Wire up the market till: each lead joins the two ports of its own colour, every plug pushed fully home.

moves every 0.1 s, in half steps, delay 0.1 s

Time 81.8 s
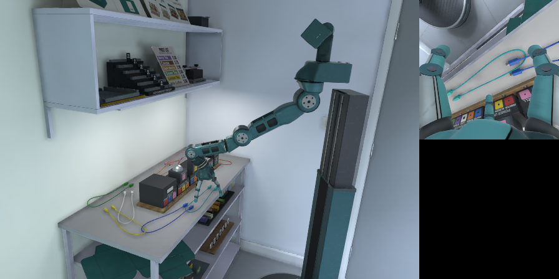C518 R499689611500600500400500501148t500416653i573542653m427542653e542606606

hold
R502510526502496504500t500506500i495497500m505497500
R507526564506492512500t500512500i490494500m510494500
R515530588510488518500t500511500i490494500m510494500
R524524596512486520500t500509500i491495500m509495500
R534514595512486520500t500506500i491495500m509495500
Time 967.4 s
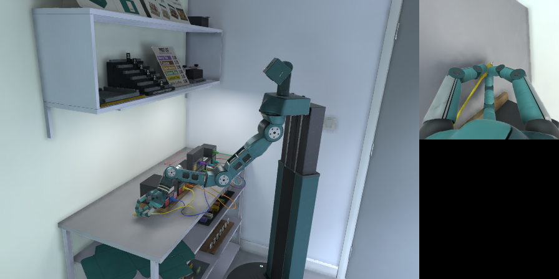C518 R419699577425566494461463584005t500487652i506503649m488507652e520663608

R500478500t500502499m504498498
R498496500t500502500i499500500m503498499
Rt500499502i503502502m498501502
Rt500499500i499500500m500500501
Rt500498501i503501501m497502501
Ri502501501m498501501
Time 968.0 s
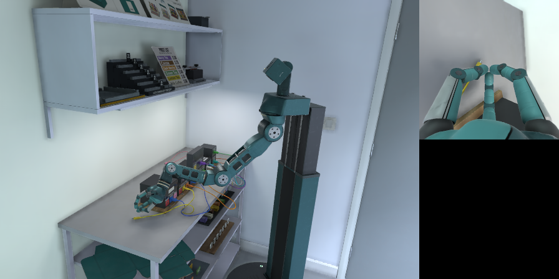C518 R419695577425566495461462584004t500489651i509505651m491505652e519662607

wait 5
R502498500
hold
hold
R498512500500498500500t500499500i501501500m499501500
R496526500t500494500i506503500m494503500
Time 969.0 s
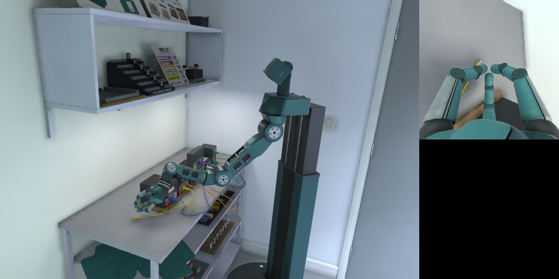C518 R419695577425566495461462584008t500488652i511506652m489506653e519662608

R496530500500498502500
R496530498
R498528498500498500500t500498500
R500524500
R500520500
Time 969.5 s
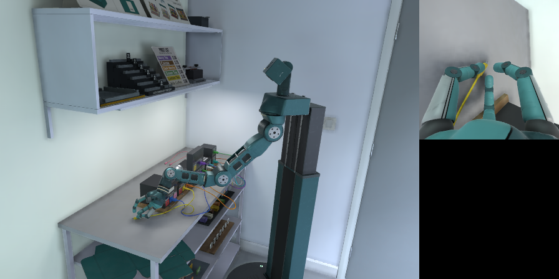C518 R418702577425566493459462583020t500482652i516509652m484509653e519662608

R500514500
R500506500
hold
hold
Rt500501501i498499500m503498500
Rt500504501i496498500m504497500
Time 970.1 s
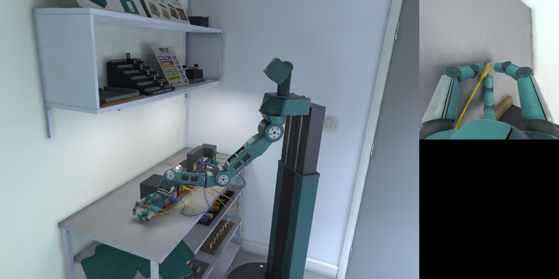C518 R418705577425565493459462583020t500482652i516509652m484509653e519662608

Rm505497500
Rt500503500i496498500
Rt500502499i497498499m504498498
Rt500505497i494496496m508495495
R500502500t500507496i493496495m510494494
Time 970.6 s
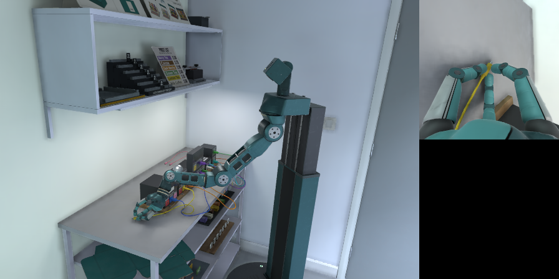C518 R419705577425566493459462583010t500487652i511506652m488507653e520662608

Rt500504498i497498498m506497497
R502502500t500501500i502501502m502499499
Ri504502502
Rt500502499i502501501m503498498
Ri500500499m505497497
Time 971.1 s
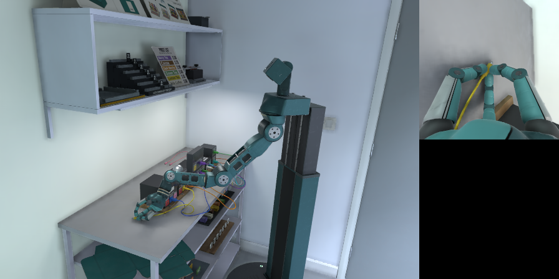C518 R419705577425565493459462583008t500487652i509505650m488507652e520662608

Rt500503498i498499499m506496497
Rt500504498i497499499
Rt500505498i497498499m507496497
Ri497498499m508495496
Ri498499499
hold
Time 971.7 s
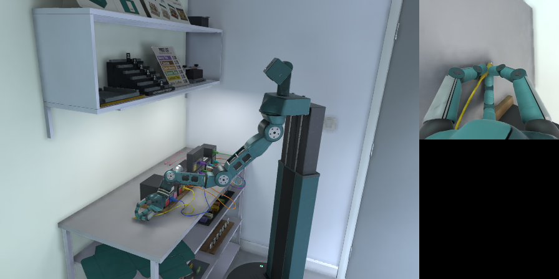C518 R419706577425566493459462583005t500487651i506503649m489506652e520662608

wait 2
R500498500
R500492500
R500480500i501501501m506496497
R500470500t500502499i504502502m503498499
R500460500i505503502m502498499
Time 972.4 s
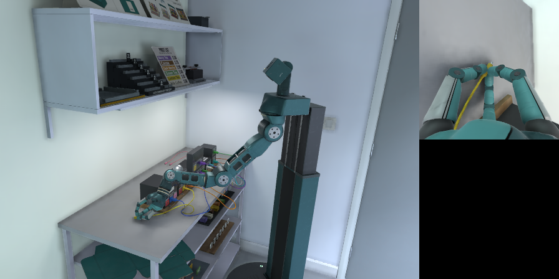C518 R419704577425566493459462583004t500487652i505503648m489506652e520663608

R498454500
R498470500t500502499
hold
R500500500
hold
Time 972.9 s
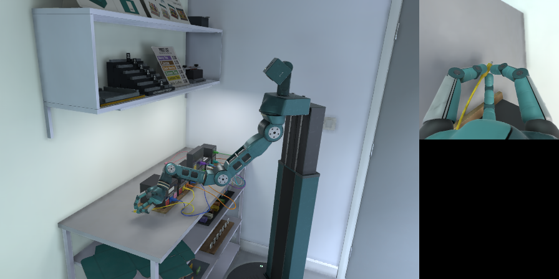C518 R419696577425566493459462583009t500486652i510506650m488507652e519662608

hold
R532502499500514500500t500503499i499499500m503497498
R562502495500530500500m504497498
R576500495500536502500t500504498i498499499m504497497
R576498497500536502500i499500500m503497498
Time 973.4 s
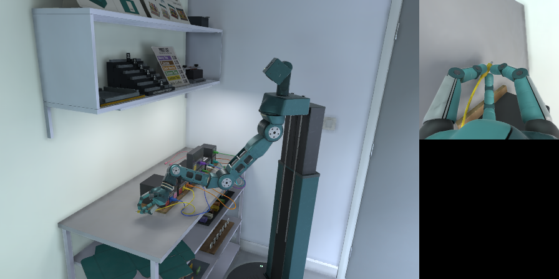C518 R427696577425566504471462588008t500487652i509505650m488507652e530670606

R576500499500534500500i498499499m504496497
R572502501502534500500t500504498i498499499m506495497
R570502507502536502500t500505497i497498498m507495496
R568502517500536502500t500506497i497498498m508494496
R553502543500534502500t500505498m506495497
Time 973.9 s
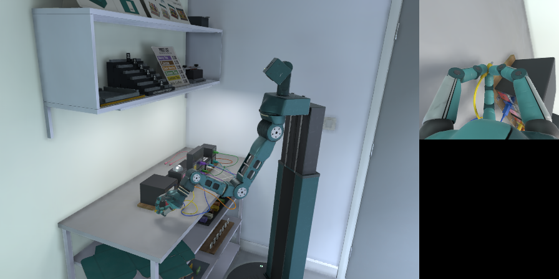C518 R448696579429565529502462592005t500487651i506504649m489506652e546679604

R535504563500532500500t500502500i503502502m503497499
R509516552500520500500t500503499m503497498
R490528526m503497498
R488528508m503497498
R494520500t500503499m502498499
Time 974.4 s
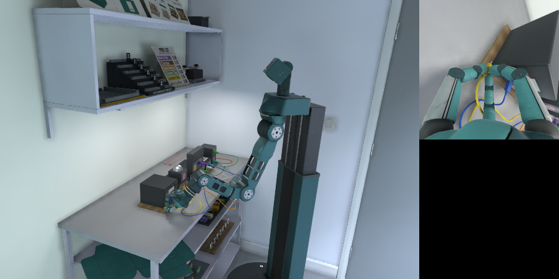C518 R453699590435564541519462590007t500487652i508505650m489507652e550681606

R500512500t500501500i499500500m501499500
R502508500t500499500m499500500
R500512500500498500500t500498500i501501500
R500514500500496500500t500497500i502501500m499501500
R502514500502494502500i502501500m498501500
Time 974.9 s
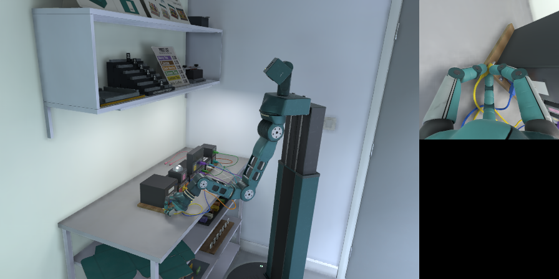C518 R453702590435564541519462590009t500486652i509505650m488507652e551681607

R502508498504494504500t500501500i501501501m502499499
R504506498506496506500t500505498i495497498m506496497
R502504498506498508500t500506498i493496498m508496497
R502504498508500512500i493496497
R504506498510500516500t500505498i492495496m507496496
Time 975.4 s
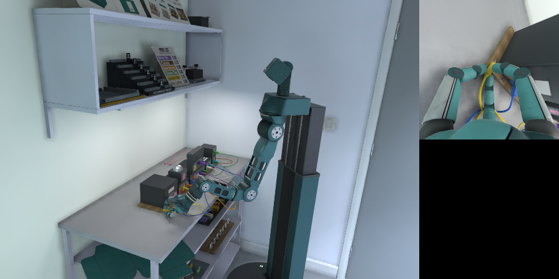C518 R453704590429558541518459589010t500486652i513507652m489506652e555683608

R504504498512500520500t500506497i491495495m508495495
R504504498512500520500t500507497i490494495m509495495
R504502498510500518500i490494495m509495495
R502502498508500514500t500504498i494496497m506497497
R500500498506500508500
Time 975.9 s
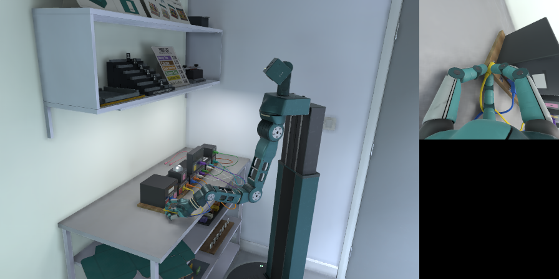C518 R454704589421540546526454585008t500487652i511506651m490506651e561685609

Rt500505498
R502494500
R506488498
R514482492
R524478486
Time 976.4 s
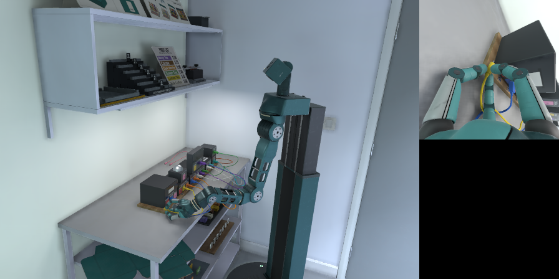C518 R454703589420538547527453584008t500487652i511506651m489506651e562685609

R534476481
R538478479
R524486486
hold
hold
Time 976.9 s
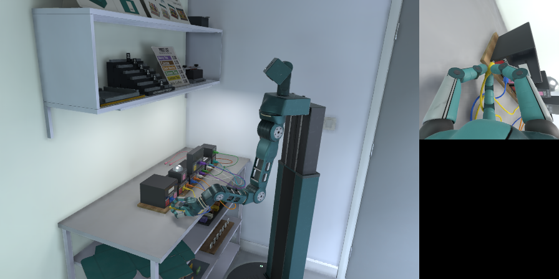C518 R462697585420538547527453584008t500487652i511506651m489506651e565685609

hold
hold
R510466500t500507497i492495496m509495496
R520434504t500512494i486492491m515491491
R526428520t500515492i482489488m519489488
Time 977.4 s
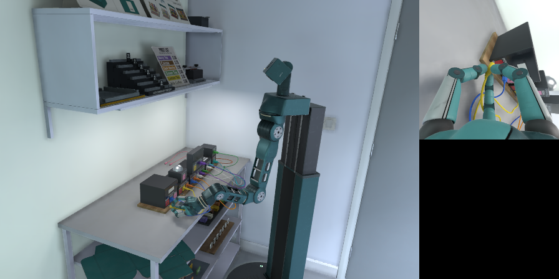C518 R463695585420538547527453584008t500487652i511506651m489506652e565685609

R525440536t500517490i479488485m522488484
R518466528t500516491i481489487m520488486
R506488510t500518490i479488485m522487484
Rt500517490i480489486m521488485
Rt500515492i483490488m518489487
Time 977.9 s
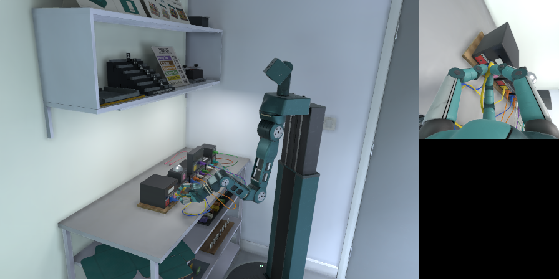C518 R468682590420538546527454584006t500488651i509505651m490506651e566685610

hold
hold
B500500505
B500500517
B500500531
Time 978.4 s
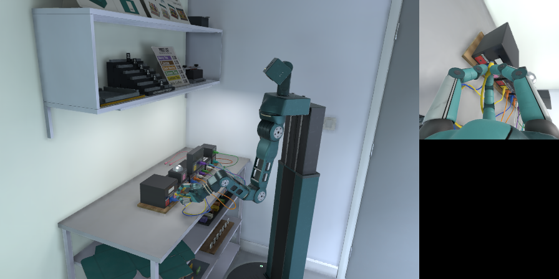C518 R468682590420538546527453584006t500488651i509505651m490506651e566685610

B500500534
B500500523
B497500507
B487500499
B472500498
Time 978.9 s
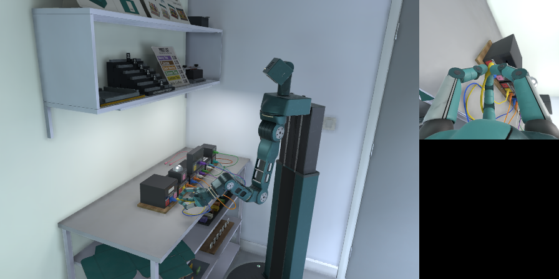C518 R472682578416538539519453586006t500488651i509505651m490506651e568685607

R506496504 B459500499
B449500500
B442500501
B441500501
B443500501
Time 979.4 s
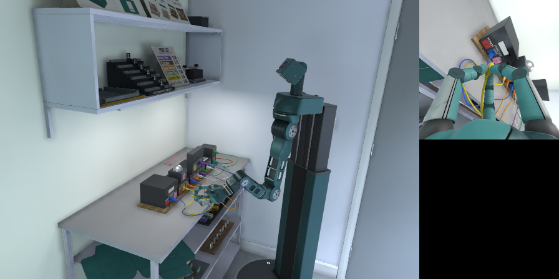C518 R493682589416538539520453586006t500488651i509505651m490506651e589685617

B449500500
B457500500
B469500500
R496502498500500500500 B484500501
B496500496
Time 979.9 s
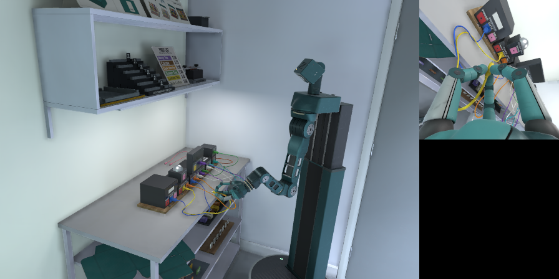C518 R517682600416537539520454586006t500488651i509505651m490506651e612685628

B501500482
B501500468
R500500502 B500500466
B500500477
hold
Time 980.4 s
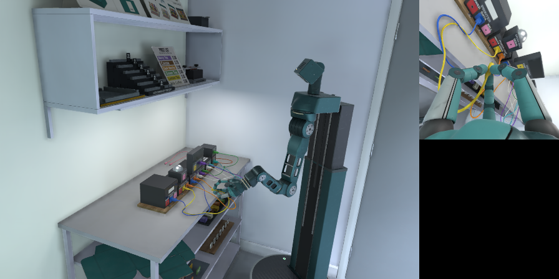C518 R513682611420538546527454584006t500488651i509505651m490506651e612685632

hold
hold
hold
hold
hold
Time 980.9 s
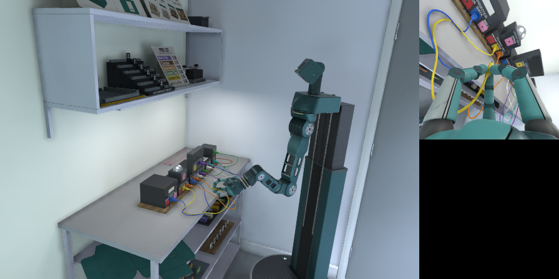C518 R513682611420538547527453584006t500488651i509505651m490506651e612685632

hold
hold
R485500540500498498500
R473500584
R470498602500498496500
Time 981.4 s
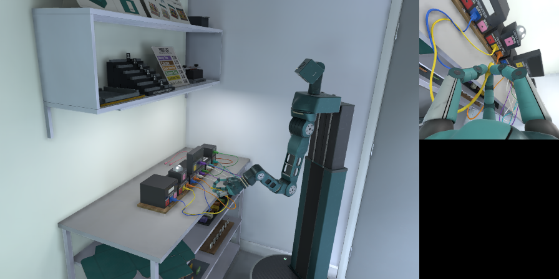C518 R512682615420538546526453584006t500488651i509505651m490506651e612686633

R470498600500496496500
R468500596500496498500
R470500596500496498500
R470500596500496496500
R470498598
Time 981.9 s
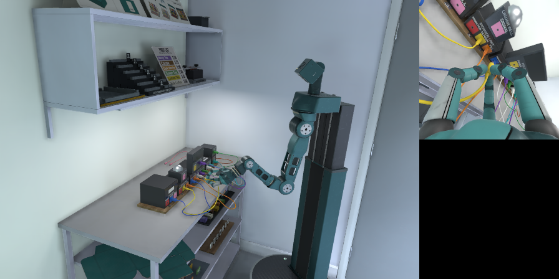C518 R503682644419541543521453585006t500488651i509505651m490506651e608685640

R470498598500498498500
R470500596500496498500
R470500596500496496500
R475500592500496496500
R485500556
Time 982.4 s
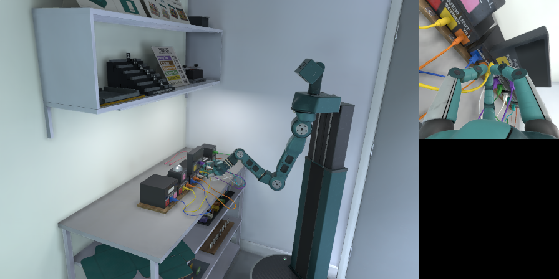C518 R495682668419543540518453586006t500487651i509505651m490506651e600683646

R496500518
R500498500
hold
hold
hold
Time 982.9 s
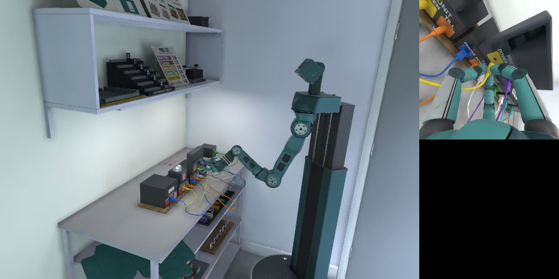C518 R493682676419543539516452586006t500487651i509505651m490506651e597682650

R496502502502496512500
R492502504506492522500
R492500504504494518500t500516491i481489487m520489487
R494500504t500515492i483490489m518489488
R494504504
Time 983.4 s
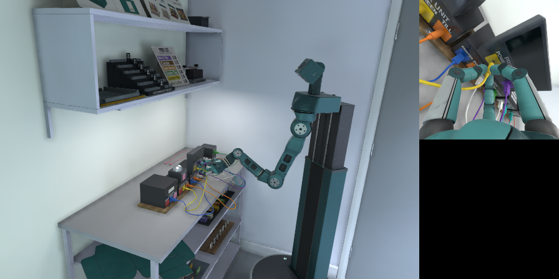C518 R492682676413533537518452586006t500487651i509505651m490506651e601683649

R494506502
R496500498
R496494496
R496492500
R496494506t500516491i482489487m520489487
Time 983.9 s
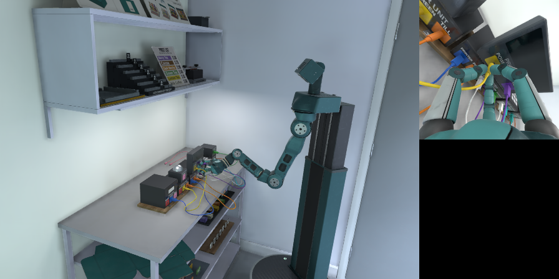C518 R491682676413533537518453586006t500487651i509505651m490506651e600683649

R496498508t500518490i479488485m522487485
R496502508t500520488i477487482m524486482
R494504506t500521487i476486481m526485480
R492506502
R494502500
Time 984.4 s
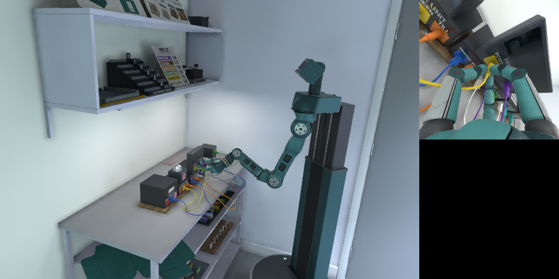C518 R490682677413533537518453586005t500488651i509505650m491505651e599683650

R494498500
hold
hold
R496500502
hold
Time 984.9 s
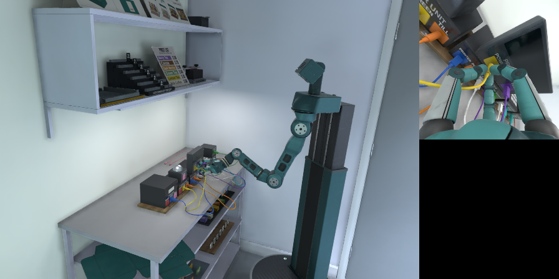C518 R490682677413533537518453586005t500488651i508505650m491505651e599683650

Rt500522486i475486480m526484479
R492500504t500523486m527484478
R490500504i474485479m527484478
R490500504
hold
hold
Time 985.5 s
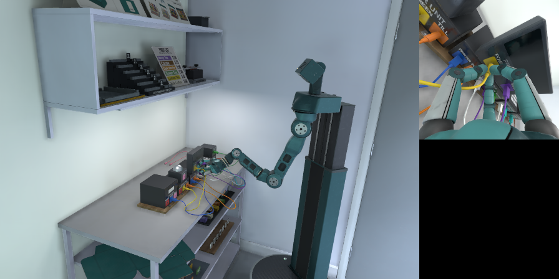C518 R490682677413533537518453586005t500488651i508505650m491505651e599682650

R488502508
R486502510
hold
R486502508
hold
hold
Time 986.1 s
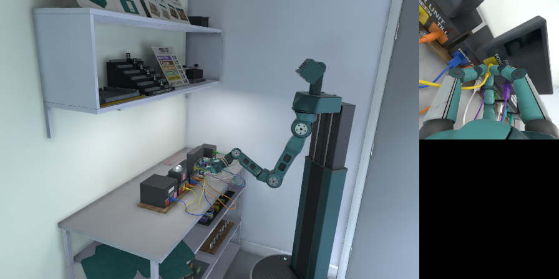C518 R490682677413533536518453586005t500488651i508505650m491505650e598682650

R484502510t500527483i471483475m531481474
R482502512t500530479i467481469m534480468
R482502510i467481468m535479467
Ri466481468
hold
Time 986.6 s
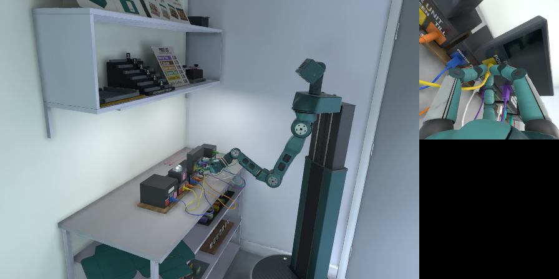C518 R489682678413533536518453586004t500488651i508505650m491505650e598682651

hold
R494502504t500516491i481489486m520488486
R498500500t500500501i499500500m501500500
R500500498t500499500i501500500m499500500
Rt500499500i501501500m499500500
R504500498t500499499i501501499m499500499
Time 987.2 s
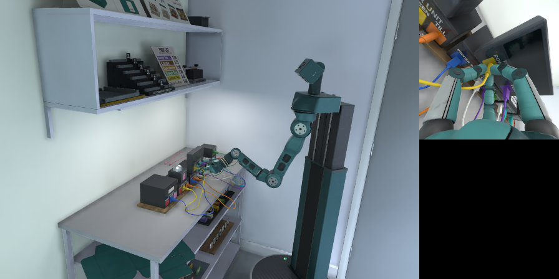C518 R489682678413533537519453586009t500486652i510506651m489507651e598682650

R510500496t500498499i502501499m499501499
R524500490t500493500i507504501m494504500
R538498485t500493501i507504502m493504501
R554492477i506504502
R566482473
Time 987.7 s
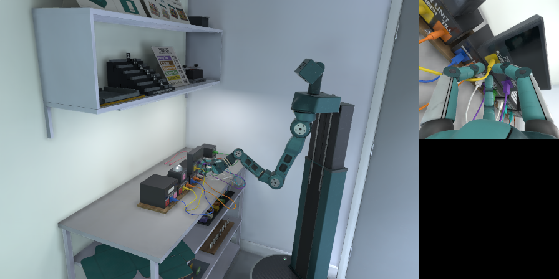C518 R494682676413533537518453586021t500480652i515509651m484509651e602684649

R568460473i502501501
R560444477
R534460487i501501500
R510488496m500500501
hold
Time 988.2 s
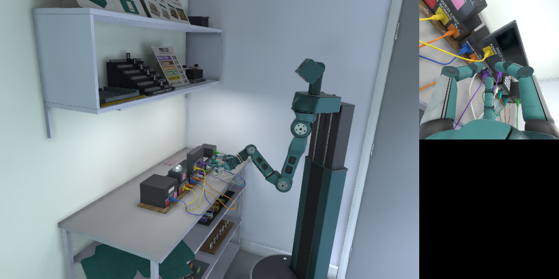C518 R510672669413533537518453586027t500478652i519511652m481511652e611686645

R498500500
R500496498
R502474498
R504454498
R504444498
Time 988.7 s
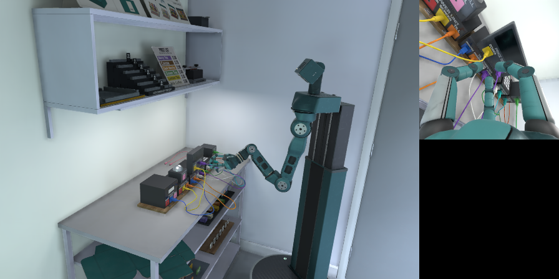C518 R510670669413533537518453586027t500478652i519511652m481511653e610685646

R504446496502498500500
R502462478512490502500
R501480460522480506500
R501488450528476508500
R501490448528476508500
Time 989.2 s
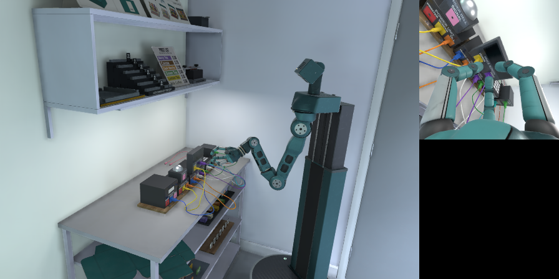C518 R510658663409526531511443582027t500478652i519511652m481511653e605684646

R499490450526476508500
R499490452526474508500
R499490452528474508500
R499488450528476508500
R501488450526476508500
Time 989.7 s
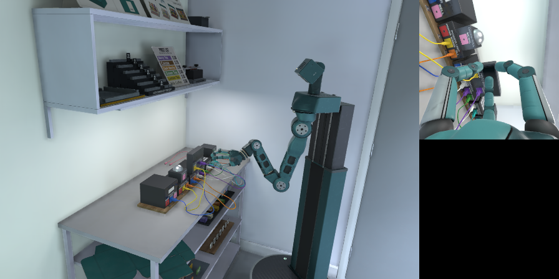C518 R510655650402514515500426567027t500478652i519511652m481511653e607685644

R501490450526476508500
R499490452526476508500
R499490452528476508500
R501490452528474510500
R501490452526474510500
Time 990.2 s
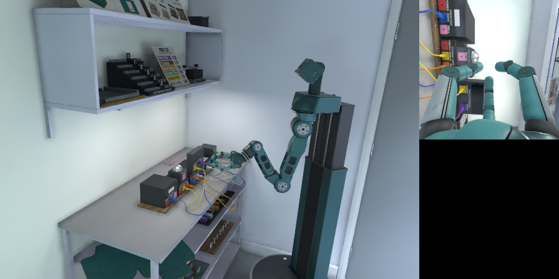C518 R510652636400504495494411545027t500478652i519511652m481511653e607685642

R503490454526476508500
R503490454526476510500
R501490452526476510500
R501492452526476510500
R503492454526476510500
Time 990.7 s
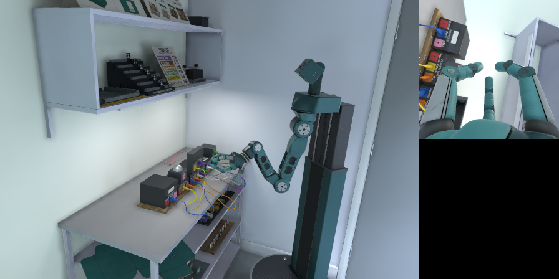C518 R511648620405498470496402518027t500478652i519511652m481511653e605685640

R505492454526476510500
R505490454526476510500
R505490454526474512500
R505492454526474512500
R505492456526476512500
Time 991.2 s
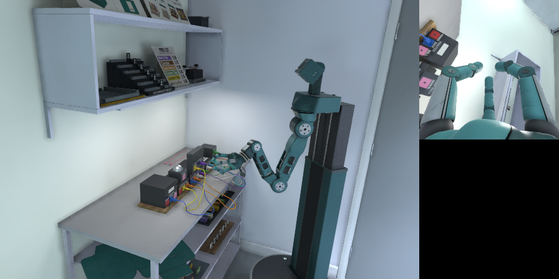C518 R512646608414498450505400495027t500478652i519511652m481511653e601684639

R505492456524476512500
R505492454524476512500
R507492456526476512500
R509492456526476512500
R509492456524476512500
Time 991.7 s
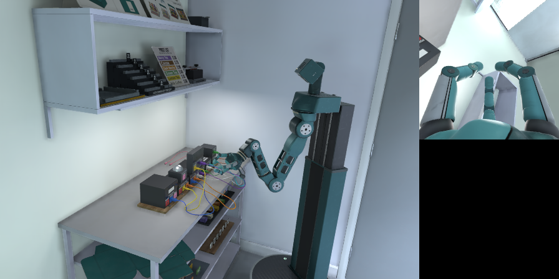C518 R514644594429504430522406472027t500478652i519511652m481511653e593681635

R509492456524474514500
R509492458524474514500
R509492458524476512500
R511492456524476512500
R513492456524476514500
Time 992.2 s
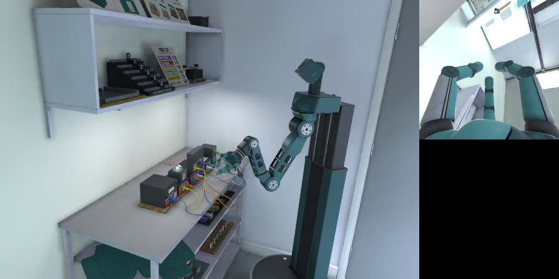C518 R517642583445513418540417460027t500478652i519511652m481511653e587678631

R513492458524476514500
R513492458524476514500
R513492460524476514500
R515492458524474514500
R515492458524474516500
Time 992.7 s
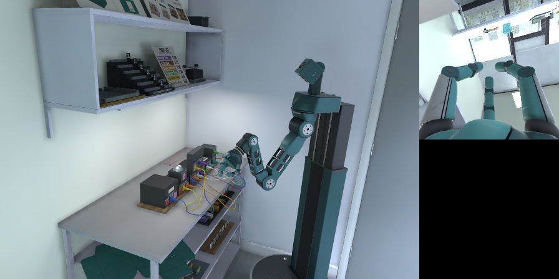C518 R521641571462526411560434455027t500478652i519511652m481511653e581673624

R515494460522476516500
R517494460522476514500
R517492460524474514500
R517492460522474516500
R519494460522476516500
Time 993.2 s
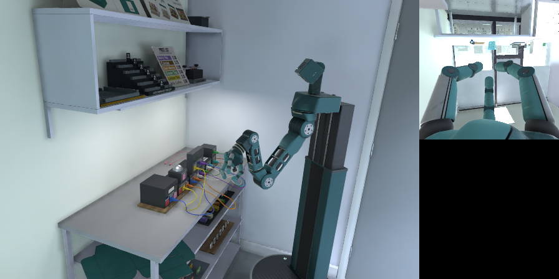C518 R526639560479542412579454460027t500478652i519511652m481511653e576667616

R521492460522476516500
R521492462522476516500
R521494462522474516500
R521494462522474516500
R523492464522476516500
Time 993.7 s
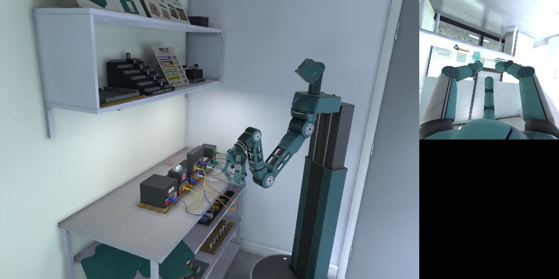C518 R532638549492558419593475473027t500478652i519511652m481511653e574661606

R525492464522476516500
R525492464522474516500
R525492464522474516500
R527492466522476516500
R529492468520476516500
